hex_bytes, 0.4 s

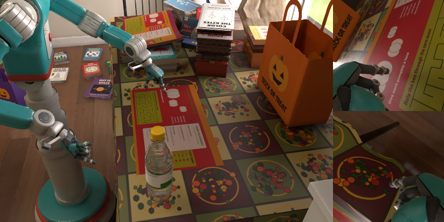R -222 640 607, 97 0 -24, 0 100 0, 47, tips 10 -8 81, 10 69 82, 4 29 49, -6 27 44, -14 25 40. L -46 627 914, -3 100 -9, -94 0 35, 44, tips 10 8 81, 14 -69 82, 4 -23 48, -6 -23 42, -13 -23 39. Camera 1432, -1 63 78, 100 1 0

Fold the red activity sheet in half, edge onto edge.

8008008008008008004268008008008008008008008008008008008008008008007FB8018698008008004FD800800800800800800800800800800800800800800800
